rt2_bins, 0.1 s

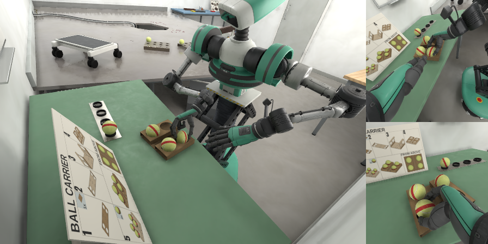R 461 57 45, 47 48 -74, 71 -70 0, 46, tips 16 17 124, 23 77 125, 7 79 125, -11 43 56, -22 42 51. L 394 271 113, -26 -14 -96, -62 78 6, 29, tips 55 -104 74, 27 -144 96, 4 -153 102, -18 -145 98, -39 -123 85. Base. Camera 954 477 613, -60 -52 -60, -71 70 10

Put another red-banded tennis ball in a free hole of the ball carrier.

0 128 128 128 128 128 128 171 127 126 128 128 129 129 128 130 129 128 128 128 128 128 128 128 128 128 128 128 128 177 128 128 128 128 128 128 128 128 128 128 128 128 128 128 128 128 128 128
